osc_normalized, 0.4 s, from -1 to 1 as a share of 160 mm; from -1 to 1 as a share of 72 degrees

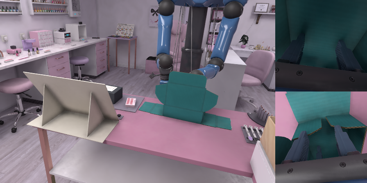R 512 -105 81, 0 10 -99, -100 9 1, 54. L 507 3 17, -1 -17 -99, 100 -8 0, 65. Base. Camera 1532 1 546, -89 -24 -39, -28 96 4

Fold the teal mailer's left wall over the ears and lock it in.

[0.002, 0.024, -0.033, -0.009, -0.054, -0.001, -0.12, 0.000, 0.000, 0.000, 0.000, 0.000, 0.000, -0.37, 0.000, 0.000, 0.000]
